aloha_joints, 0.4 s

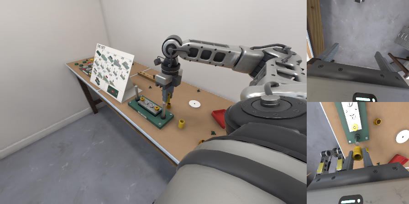R joints 63 88 -57 118 -88 96 29, 335 -394 953, 0 0 -100, 1 -100 0, 26. L joints 134 35 -113 86 124 -97 46, 450 187 1143, 0 0 -100, 0 100 0, 110. Torso joints 381. Base. Head -46 40. Camera 99 -61 1264, 53 -55 -64, -72 -70 0
[2.332, 0.615, -1.968, 1.499, 2.165, -1.697, 0.799, 1.00, 1.100, 1.543, -1.000, 2.063, -1.529, 1.668, 0.512, 0.23, 0.381, 0.000, 0.000, 0.000, -0.800, 0.700]

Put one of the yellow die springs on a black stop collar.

[2.332, 0.615, -1.968, 1.499, 2.165, -1.697, 0.799, 1.00, 1.100, 1.506, -0.998, 2.027, -1.547, 1.679, 0.508, 0.00, 0.381, 0.000, 0.000, 0.000, -0.799, 0.700]
